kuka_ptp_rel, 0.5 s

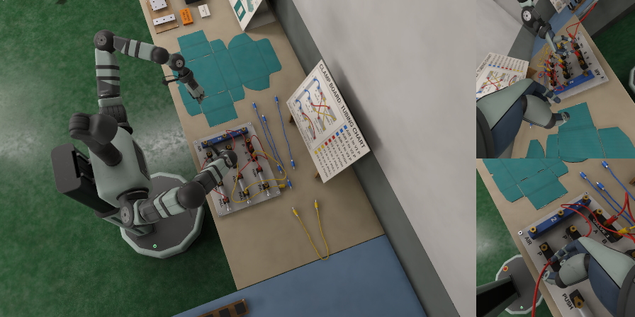R joints 134 14 30 106 5 -40 1, 396 -32 908, -73 20 -65, 67 41 -62, 13, tips 13 21 104, 13 58 106, 6 37 62, -8 34 55. L joints 160 59 28 120 37 -33 -86, 421 228 987, -1 0 -100, -45 89 0, 13, tips 12 -22 104, 13 -57 106, 6 -37 62, -8 -34 55. Torso joints 658. Base. Camera 389 -602 2408, 8 33 -94, 94 -33 -4

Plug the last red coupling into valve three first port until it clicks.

R: PTP_REL {A1 -2.41, A2 -1.15, A3 -0.05, A4 -1.69, A5 -0.32, A6 0.93, A7 -0.32}
R: GRIP(12.9)
L: PTP_REL {A1 -0.08, A2 -0.06, A3 0.01, A4 -0.09, A5 -0.05, A6 -0.03, A7 -0.01}
L: GRIP(12.6)
